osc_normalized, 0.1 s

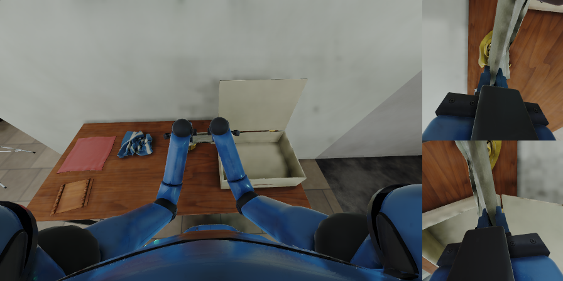R 592 -50 260, 53 0 -85, 85 1 53, 17. L 588 94 260, 53 0 -85, -85 -1 -53, 14. Base. Camera 105 -3 858, 60 -3 -80, -4 -100 0

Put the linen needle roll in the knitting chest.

[0.000, 0.000, 0.000, 0.000, 0.000, 0.000, 0.82, 0.000, 0.000, 0.000, 0.000, 0.000, 0.000, 0.84, 0.006, -0.174, 0.001]
